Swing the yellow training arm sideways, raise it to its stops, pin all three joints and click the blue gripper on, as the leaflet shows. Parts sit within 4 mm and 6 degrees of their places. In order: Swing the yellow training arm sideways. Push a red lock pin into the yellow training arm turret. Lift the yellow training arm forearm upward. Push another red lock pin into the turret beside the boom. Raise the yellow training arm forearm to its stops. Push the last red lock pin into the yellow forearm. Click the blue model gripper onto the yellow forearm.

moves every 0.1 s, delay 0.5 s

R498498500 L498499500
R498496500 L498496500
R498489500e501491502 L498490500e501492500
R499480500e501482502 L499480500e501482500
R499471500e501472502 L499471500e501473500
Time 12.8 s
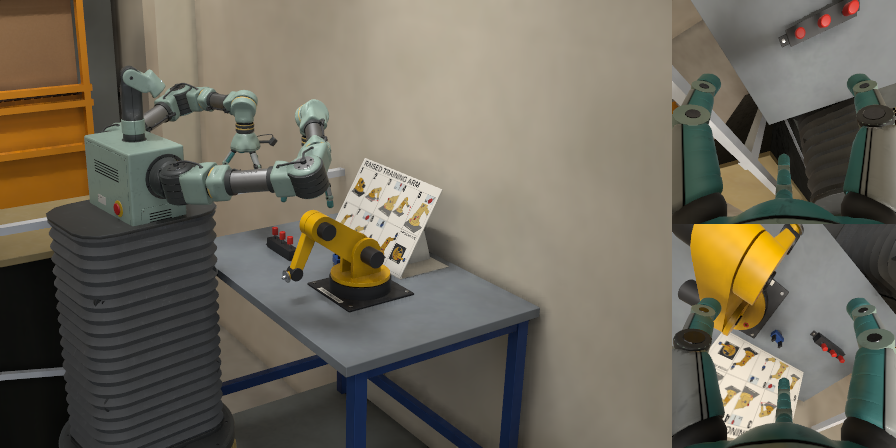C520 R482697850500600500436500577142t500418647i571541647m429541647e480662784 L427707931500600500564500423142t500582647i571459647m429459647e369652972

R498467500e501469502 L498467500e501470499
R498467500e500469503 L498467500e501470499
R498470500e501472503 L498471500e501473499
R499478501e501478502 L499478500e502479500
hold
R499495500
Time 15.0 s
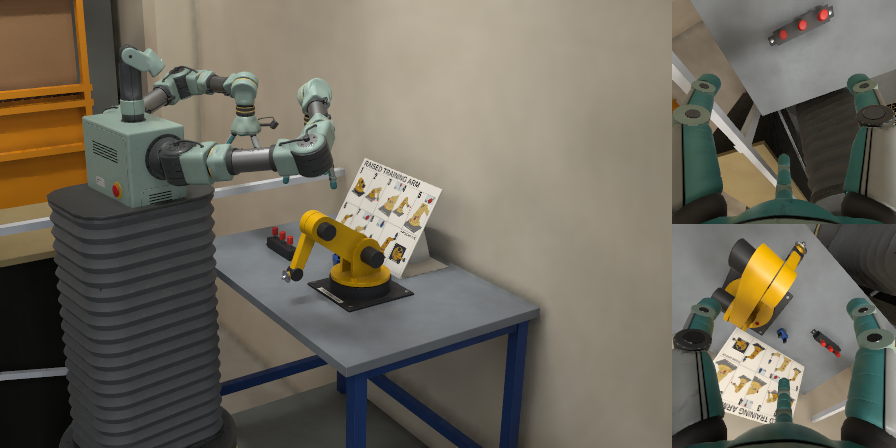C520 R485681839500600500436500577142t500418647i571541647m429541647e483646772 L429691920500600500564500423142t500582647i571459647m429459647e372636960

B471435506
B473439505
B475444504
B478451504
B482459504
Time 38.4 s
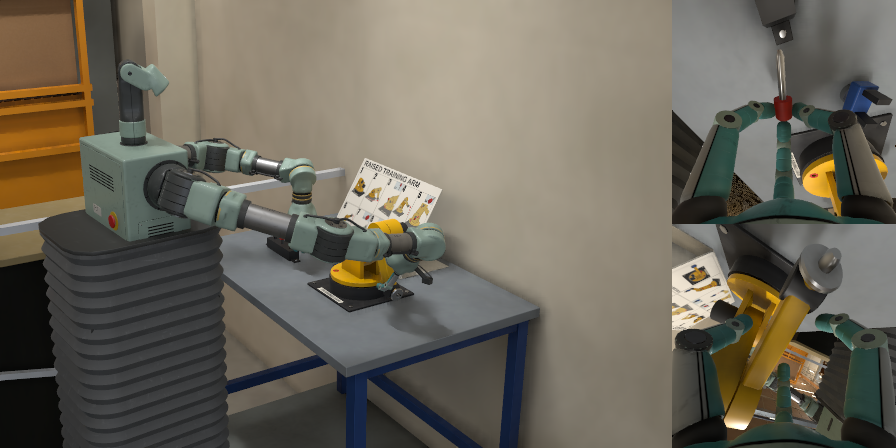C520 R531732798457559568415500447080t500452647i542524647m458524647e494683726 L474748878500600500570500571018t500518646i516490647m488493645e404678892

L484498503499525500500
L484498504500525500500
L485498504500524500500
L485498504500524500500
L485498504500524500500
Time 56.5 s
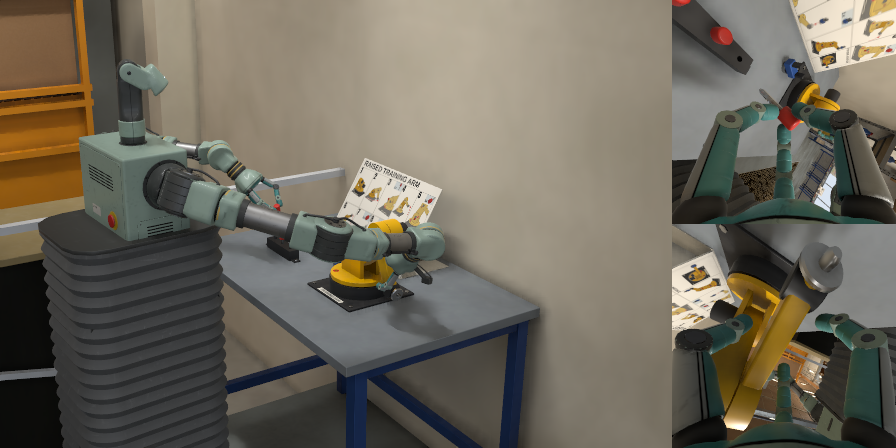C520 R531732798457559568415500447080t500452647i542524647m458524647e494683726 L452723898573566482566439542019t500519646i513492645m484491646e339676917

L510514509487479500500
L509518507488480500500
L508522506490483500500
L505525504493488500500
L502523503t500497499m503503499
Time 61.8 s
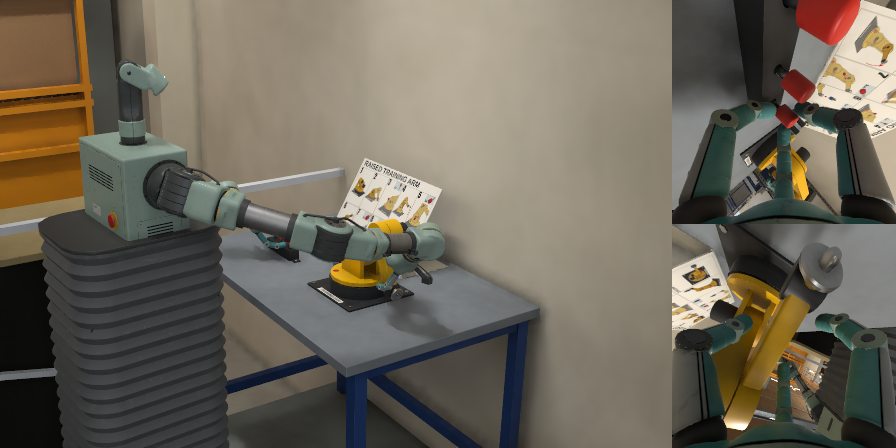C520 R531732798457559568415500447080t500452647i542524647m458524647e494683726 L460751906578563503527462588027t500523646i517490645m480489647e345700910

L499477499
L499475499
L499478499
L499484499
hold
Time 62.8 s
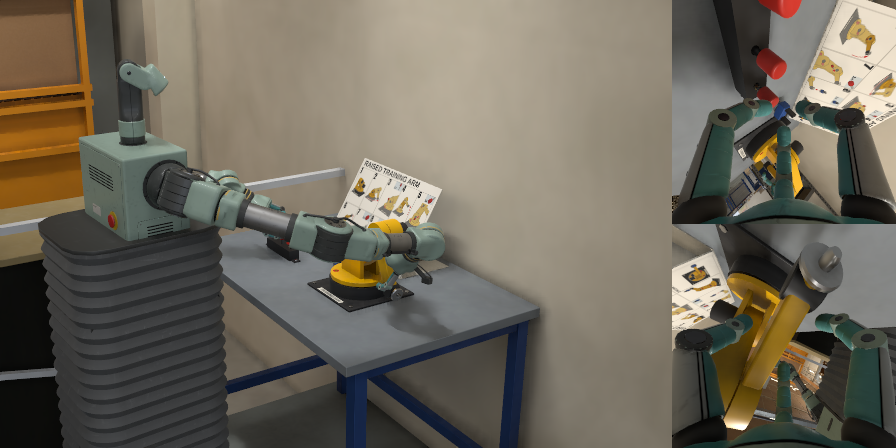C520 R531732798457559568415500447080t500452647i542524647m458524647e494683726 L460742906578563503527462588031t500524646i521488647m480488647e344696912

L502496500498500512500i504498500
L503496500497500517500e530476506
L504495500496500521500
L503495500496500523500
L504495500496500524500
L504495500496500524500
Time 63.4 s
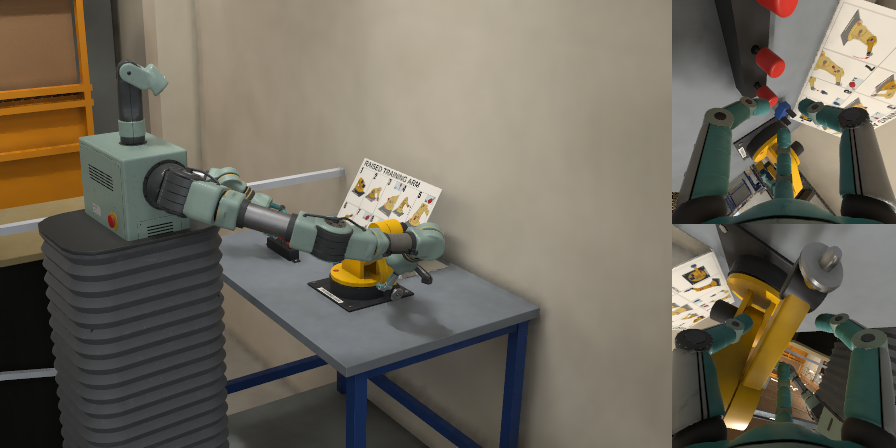C520 R531732798457559568415500447080t500452647i542524647m458524647e494683726 L460741906575566503529463589040t500528646i524486647m476486647e345695912

L504495500495500524500
L503497500495500523500
L502506500496500519500
L502517500498500514500
L500525500499500508500
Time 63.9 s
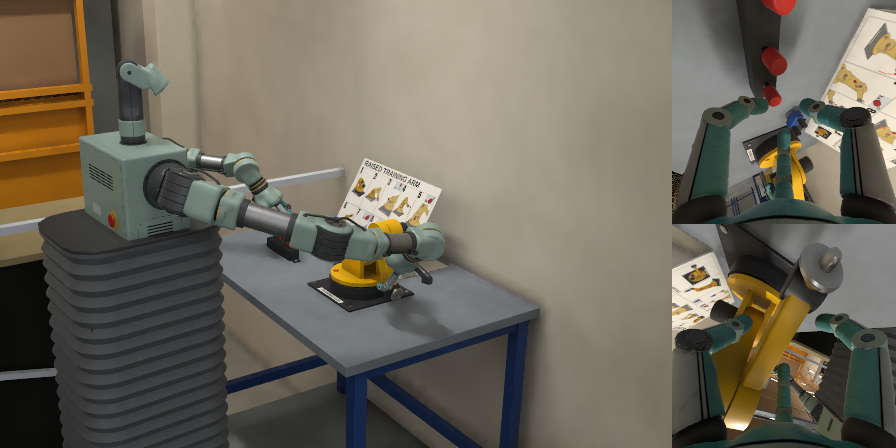C520 R531732798457559568415500447080t500452647i542524647m458524647e494683727 L461741906552585499537478590042t500529646i525486647m475485647e359684914

L500525500
L498517500
hold
hold
hold
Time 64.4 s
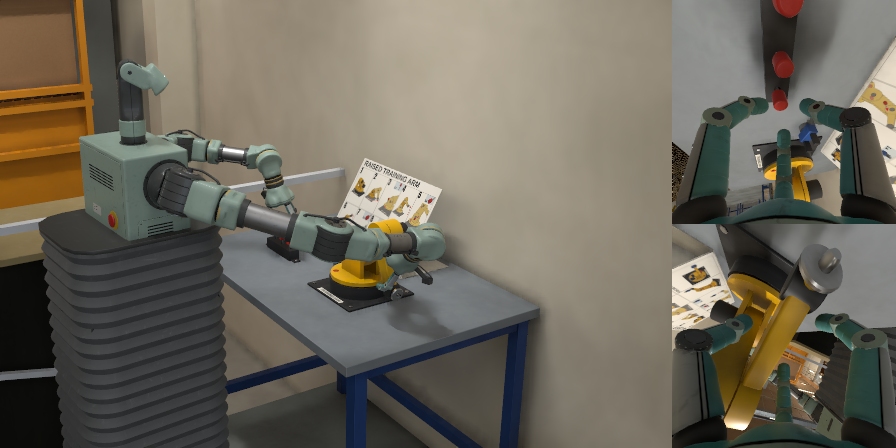C520 R531732798457559568415500447080t500452647i542524647m458524647e494683726 L462743906528596493541494591042t500529646i525486647m475485647e375677911

hold
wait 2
L498499500t500493501i492504500m508504500
Lt500489501i489506500m511506500
L498499500t500488500i489506500m511506500
Lt500496498i495503498m505503498
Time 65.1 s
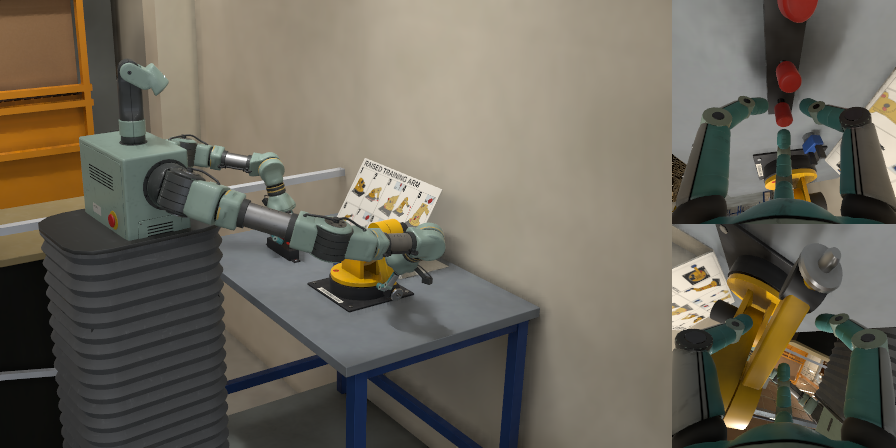C520 R531732798457559568415500447080t500452647i542524647m458524647e494683726 L462750906525597493541496591042t500529646i525486647m475485647e378680909

Lt500487494i484509491m516510491
L499498500t500497499i495503498m504503498
L499490500t500487495i484509492m516509492
L499480500t500478488i473515481m527515481
L498467500t500472483i467519473m533519473
L499459498t500474483i468518474m531518474
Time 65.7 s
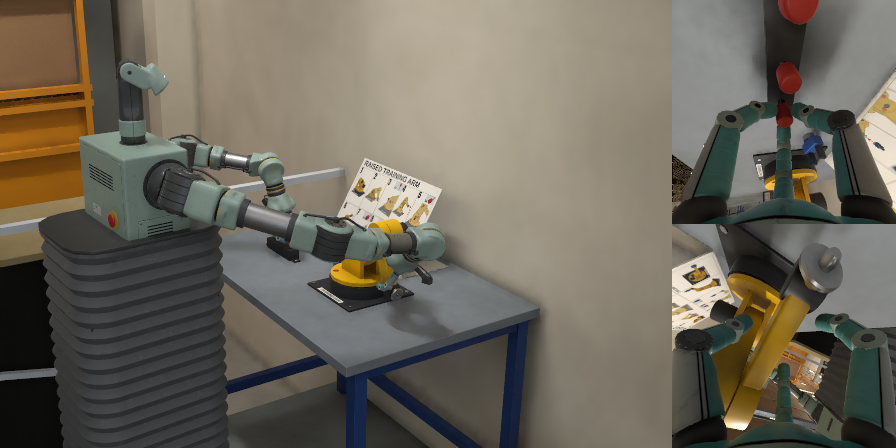C520 R531732798457559568415500447080t500452647i542524647m458524647e494683726 L462750906525597493541496591019t500518646i515492646m485491646e377680909

L503456489t500475485i470517476m530518476
L509459478500499500500t500476485i471516477m529518477
L517470462500498500500t500477486
L523482449i471516478m529517478
L527491439500498500500i472516478m528517478
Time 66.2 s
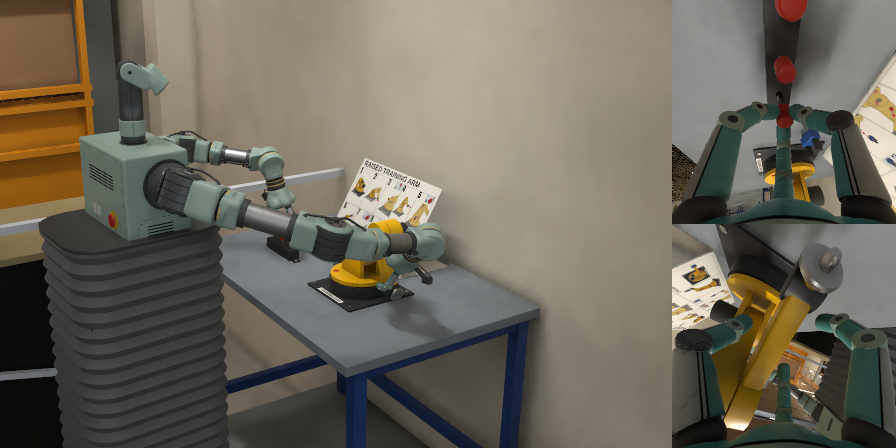C520 R531732798457559568415500447080t500452647i542524647m458524647e494683726 L462744906525597493541496591013t500515645i512493645m488492645e377678910

L529494437500497500500
L529495437
L529495437500497500500
L528495437
L529495437500497499500
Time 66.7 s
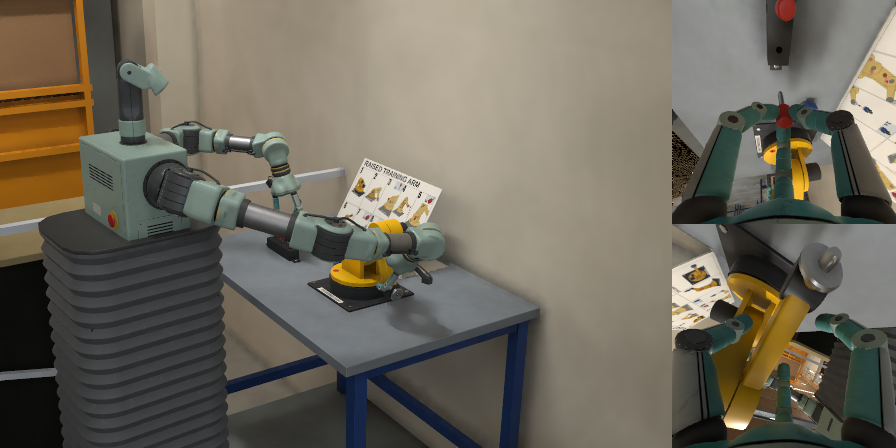C520 R531732798457559568415500447080t500452647i542524647m458524647e494683726 L468731893525597494540496592013t500515645i512493645m487492645e382670909

L529497442
L529500447499498499500
L530505457
L530509466499499500500
L526510476500499500500
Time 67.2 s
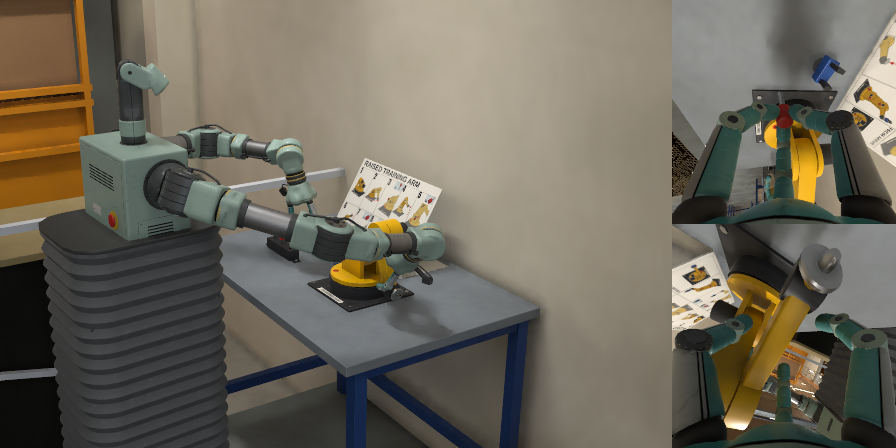C520 R531732798457559568415500447080t500452647i542524647m458524647e494683726 L481729867525597495536495593013t500515645i512493645m487492645e399670898

L521509483
L512505490
hold
hold
hold
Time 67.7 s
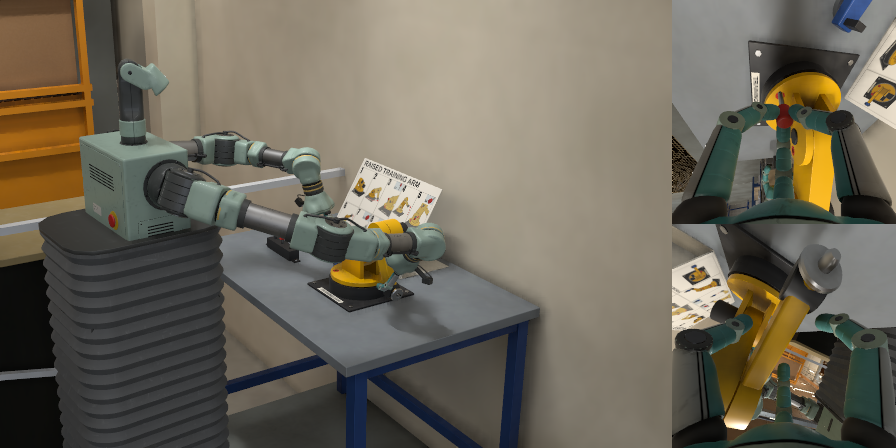C520 R531732798457559568415500447080t500452647i542524647m458524647e494683726 L494731847525597495534496594013t500515645i512493645m487492645e414671883

hold
hold
hold
L499499500501500502500t500478487i472515479
L499500499502500504500
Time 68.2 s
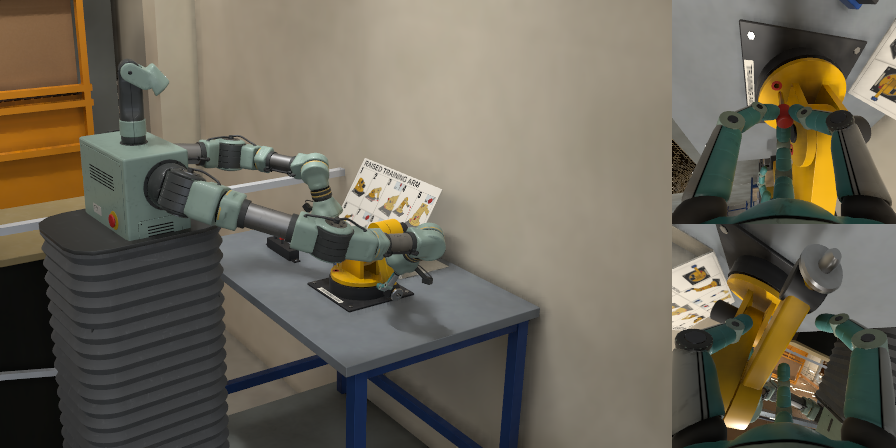C520 R531732798457559568415500447080t500452647i542524647m458524647e494683726 L499733844525597495534496594013t500515645i512493645m487492645e419672875

L499501499502500506500
L499502499503500506500
L499503500502500505500
L498504500502500504500
L498506500
L498508500
L498512500
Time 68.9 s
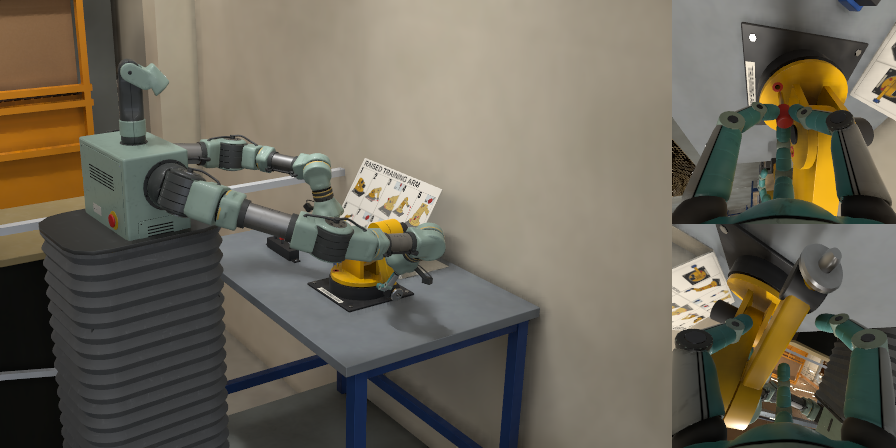C520 R531732798457559568415500447080t500452647i542524647m458524647e494683726 L499734844522598497534496594013t500515645i512493645m487492645e421671873

L498516500
L498520500
L498522500
L498521500
L498518500
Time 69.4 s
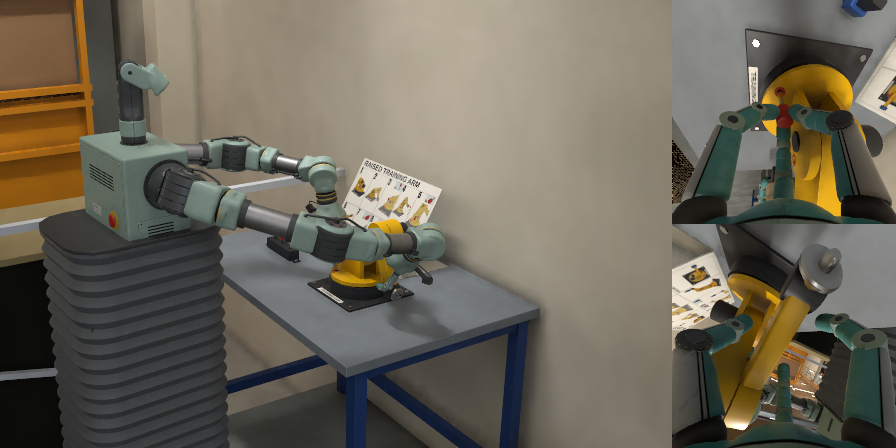C520 R531732798457559568415500447080t500452647i542524647m458524647e494683726 L499736844516599499534495594013t500515645i512493645m487492645e423671869

L498512500
hold
hold
hold
hold
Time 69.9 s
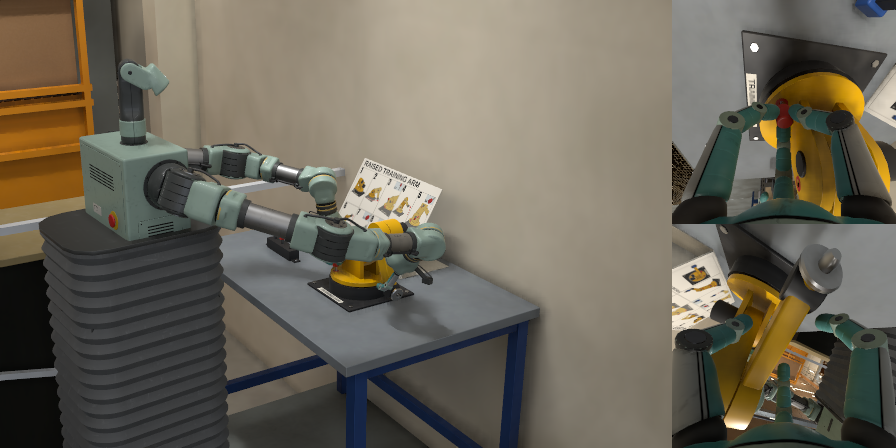C520 R531732798457559568415500447080t500452647i542524647m458524647e494683726 L499744844516599499534495594013t500515645i512493645m487492645e423677867

R499498501t500508500i493496500m508496500 Lt500488494i484508491m515509491
R499498502t500512500i489494500m511494500 Lt500501500i499500500m501500500
R500498503499500499500t500512500 Lt500502500i501499500m499499500
R500498503t500512500i489494500m511494500 Lt500502500i502499500m498499500
Rt500512500i489494500m511494500 Lt500503500i503498500m497499500
Rt500512500i489494500m511494500 L498497500t500508500i508496500m493496500
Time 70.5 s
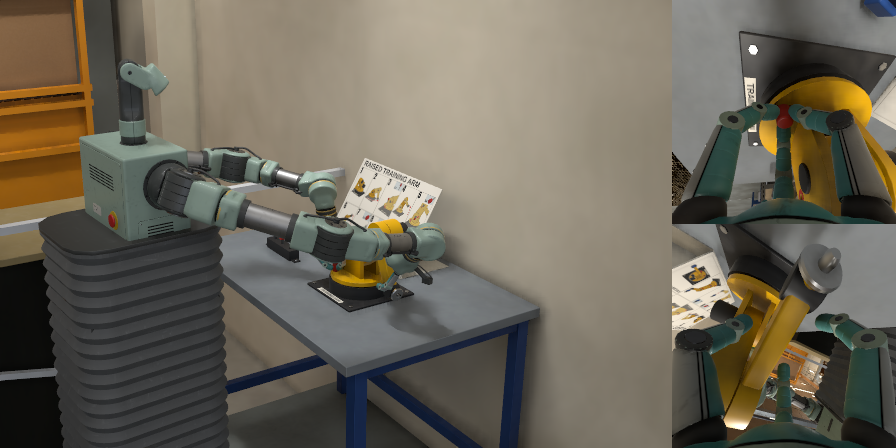C520 R531732798457559568415500447080t500452647i542524647m459524647e494683726 L499748844516599499534495594013t500515645i512493645m487492645e423679867

Rt500512500i489494500m511494500 L498489500t500510500i511494500m490495500
Rt500503499i496498498m504498498 L497479501t500509501i509495501
Rt500511494i486492492m514492492 L494468506i505497501m495497501
R496497500t500522488i475484483m525484483 L489463515500501499500
R496492500498500498500t500529483i470481478m530481478 L480470532500503498500
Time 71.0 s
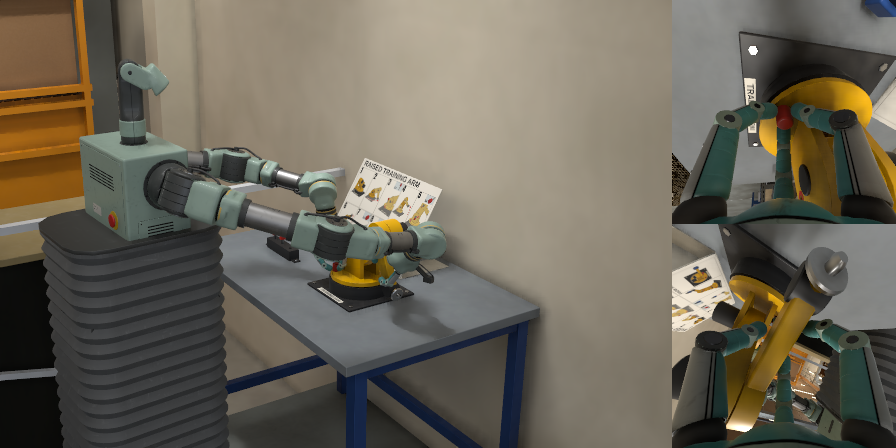C520 R532732799458560568415500447043t500471647i526515647m474515647e494683728 L499748844516599499534495594021t500519646i515491646m484490646e423679866

R496486501496500497500t500529483i479482483m521482483 L470481547500505497500
R496479502493500495500t500533481i487481488m513481488 L463491558499507497500
R495473504492500495500t500531483i488481489m511481489 L460494561499507496500
R494471504491500494500i489480489m511480489 L460495562499507496500
R494469504491499494500i489479488m510479488 L460495561500507496500
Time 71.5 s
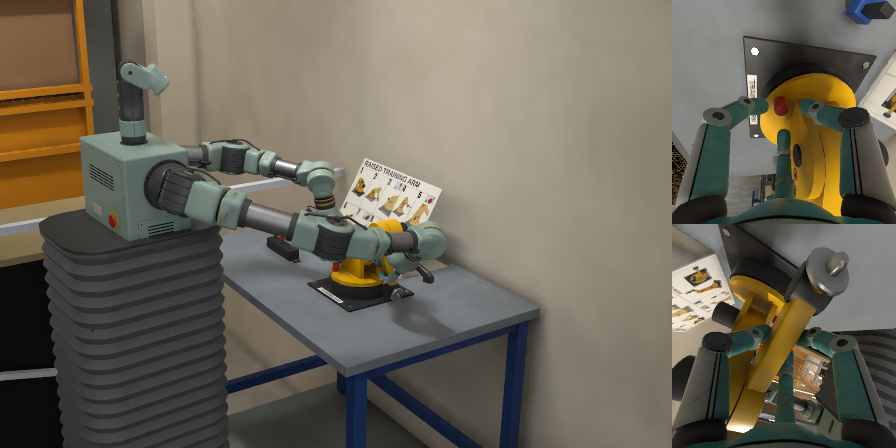C520 R532732799458560568415500447020t500476646i510511642m490511642e494683728 L497738847517599499534495594042t500529647i525486647m475485647e422674870

R494470505491499494500 L460495562500507497500
R494472506491499494500i490479488m509479488 L461495562499507497500
R494474507492500494500t500532482i491479489m509478488 L461495562499507497500
R493474507492500494500 L461495561499507496500
R493474508492500494500i493478490m508478489 L461495561500506496500
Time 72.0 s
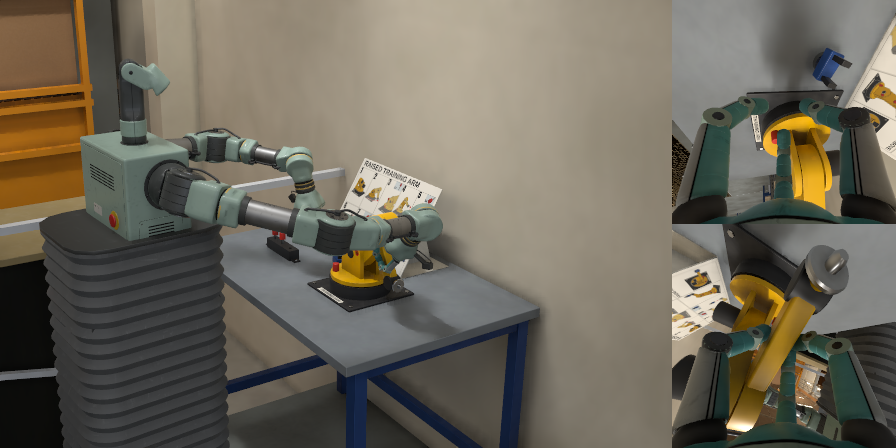C520 R531727800462569562415500447016t500476646i507510641m494510641e495678724 L485735868522598497542494591042t500529647i525486647m475485647e405671893

R492474509491499494500t500532481m507477489 L462497560500506496500
R492475510491499494500i494478490 L465507554500506497500
R491476511491499494500t500533481i495478491m506477489 L471519544500505498500
R491477511491500494500 L480531529
R491478511492500494500i497477491m505476489 L489537516500501499500
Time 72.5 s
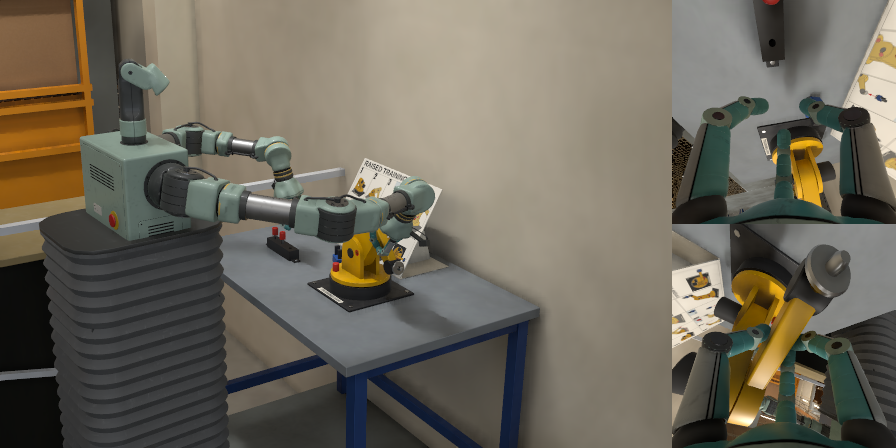C520 R530716803468580550415500447016t500475646i507510641m493510642e496670724 L468733896526596493551492585042t500529647i525486647m475485647e384670908

R491479512493500494500 L494535507
R491480512494499495500t500534480i499477492m504476490 L496529503
R491483512496499496500 L497518501
R492486510497499497500
R493490508
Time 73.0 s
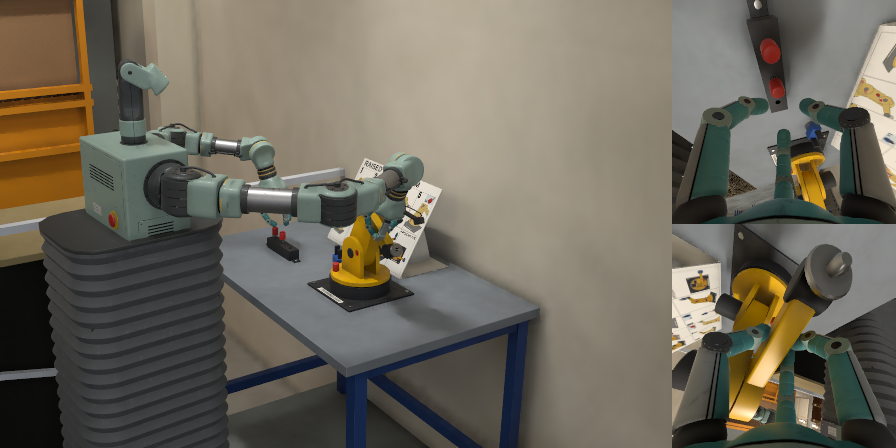C520 R527708807475589538415499447016t500475646i507509641m493509642e497662728 L456740915529595491557490582042t500529647i525486647m475485647e369673914

R495492505
R495492505
hold
hold
Rt500531483i480484482m520484481
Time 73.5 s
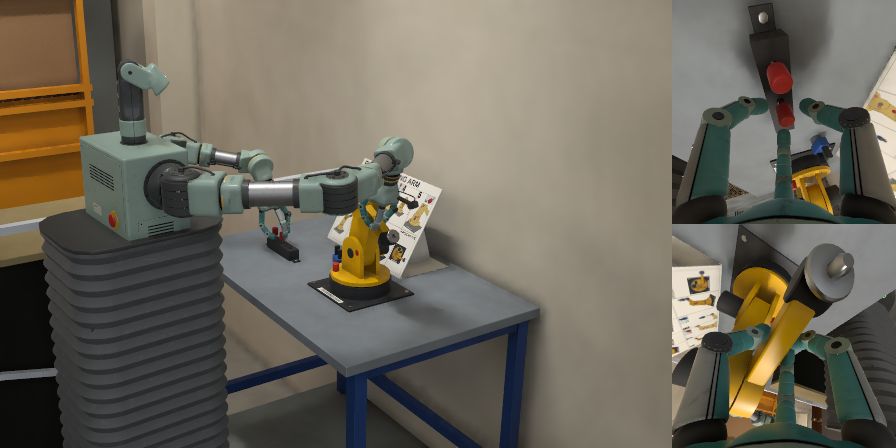C520 R525704810481593530415500447016t500474646i507509642m493509643e498656733 L455750916530595491557490582042t500529647i525486647m475485647e368679913

hold
L497499501
hold
hold
hold
R494492505 L497499502t500496500i496502500m504503500
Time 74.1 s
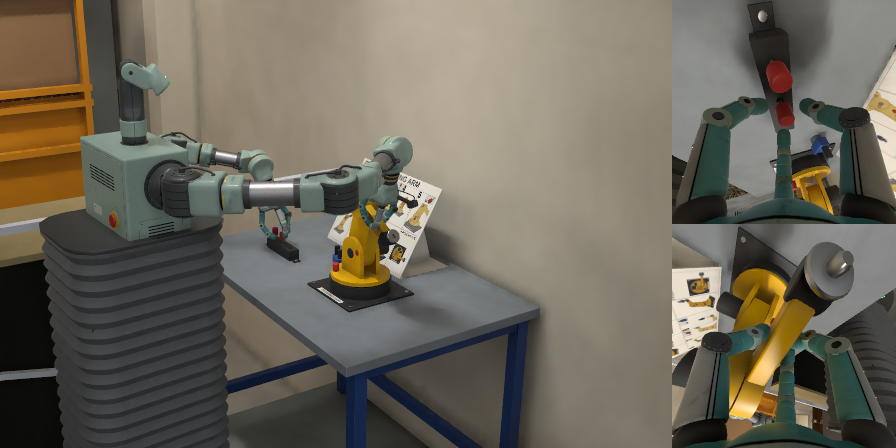C520 R525703810481594529415500447016t500475646i507509642m493509642e498656733 L456750916530595491557490582042t500529647i525486647m475485647e368680913

R493492506 L498499502500501499500t500488500i489506500m511507500
R493492507 Lt500488500
Lt500493500i495503500m506503500
Lt500492497i489506495m511506495
R493492506 L497497501t500497500i497502500m504502500
L497489501t500492497i490506495m510506495
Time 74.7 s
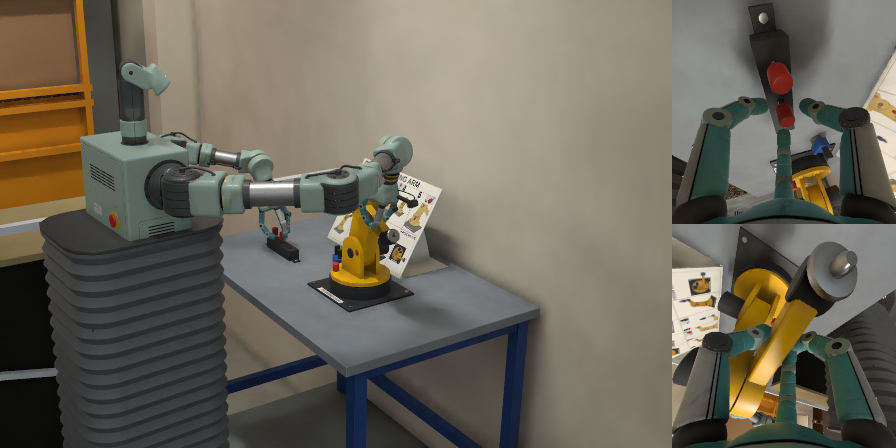C520 R525703810482594530415500447016t500476646i506510641m495510642e498656733 L455750917529595491557490582041t500528647i524486647m475486647e368680913

L497478501t500483491i479512487m521512487
L498466501t500476485i471517478m529517477
L498459499501501499500t500480488i475514482m525515482
L499462492504506497500t500482490i477513484m523514484
L499471484507512494500
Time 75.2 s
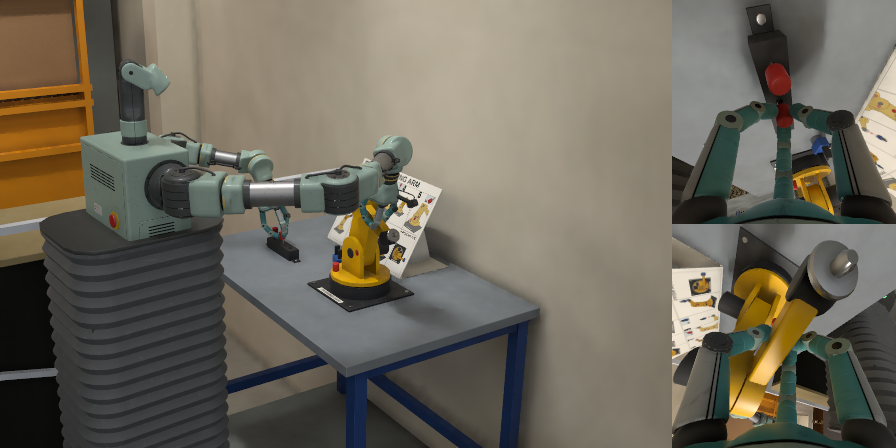C520 R525703811482594530415500448016t500476646i506510641m495510642e498656733 L456750917530595491557489581017t500516646i514492646m486492646e368680913

L500482478509517492500
L500490475510519490500
L501494473509519488500
L501497472508519486500
L501497471505519484500
